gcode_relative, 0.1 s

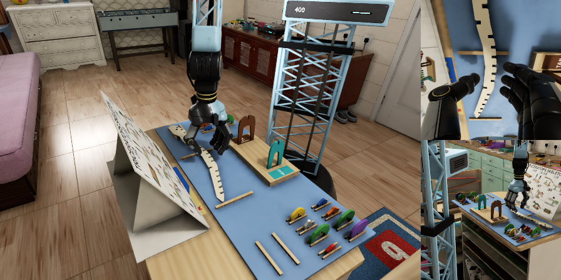R 650 -200 852, -1 0 -100, -80 60 1, 44, tips 0 -35 176, 30 32 178, 0 32 178, -30 32 178. Base. Camera 1263 129 1348, -74 -38 -56, -46 89 -1

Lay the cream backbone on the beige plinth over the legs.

G91 G1 X0.5 Y0.9 Z-7.1 A0.0 B0.0 C0.0 S44.6
